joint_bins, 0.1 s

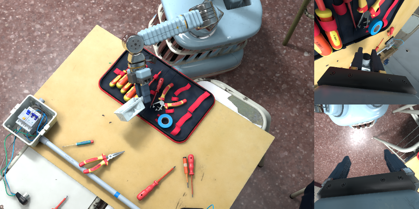R joints -60 21 -4 61 -10 114 54, 311 37 947, 0 0 -100, 0 100 0, 94. L joints 39 14 31 71 -76 83 19, 469 618 858, 0 76 -65, -47 57 67, 24. Torso joints 234. Camera 626 1309 2510, -11 -37 -92, -97 26 1

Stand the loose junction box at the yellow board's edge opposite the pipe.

128 128 128 128 128 128 128 255 139 119 124 130 148 120 125 49 128
